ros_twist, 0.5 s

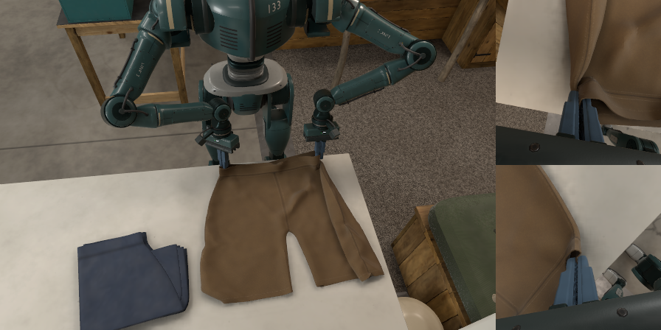R 281 -111 49, 33 0 -94, -61 -76 -21, 2. L 282 224 47, 34 0 -94, -1 -100 0, 3. Base. Camera 1025 -117 1086, -57 7 -82, 12 99 0

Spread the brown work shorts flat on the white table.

right_twist: {linear: {x: -0.004, y: -0.001, z: -0.019}, angular: {x: 0.00, y: 0.02, z: 0.00}}
right_gripper: {position: 0.000}
left_twist: {linear: {x: -0.004, y: 0.000, z: -0.019}, angular: {x: 0.00, y: 0.02, z: 0.00}}
left_gripper: {position: 0.006}
cmd_vel: {linear: {x: 0.000, y: 0.000}, angular: {z: 0.000}}
